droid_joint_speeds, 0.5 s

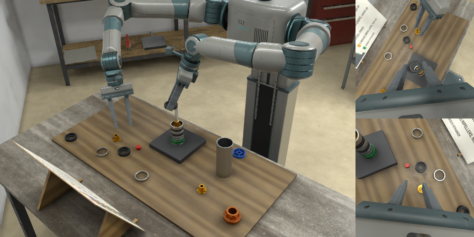R joints 101 50 -118 97 -78 48 -16, 674 -266 993, 21 33 -92, 84 -55 -1, 49. L joints 103 19 -96 108 -93 66 36, 587 -66 1132, 23 -32 -92, -82 -58 -1, 51. Torso joints 786. Base. Camera 1461 748 1913, -60 -54 -58, -65 76 -4

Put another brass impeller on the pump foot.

[-0.12, -0.02, 0.03, -0.17, 0.05, -0.03, -0.17, 0.62, 0.00, 0.02, 0.01, 0.08, -0.02, 0.01, 0.06, 0.68, 0.000, 0.000, 0.000, 0.000]
